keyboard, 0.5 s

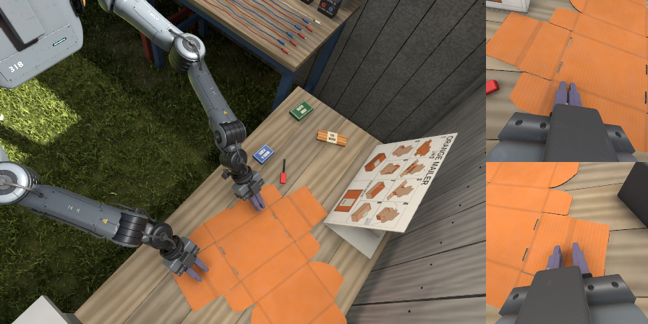R -26 999 119, 58 72 -38, -55 0 -84, 23. L 161 998 338, 49 72 -49, -71 0 -71, 7. Base. Camera 1025, 9 89 45, 99 -10 0

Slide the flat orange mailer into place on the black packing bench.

R> f10 x14 L> f10 z2
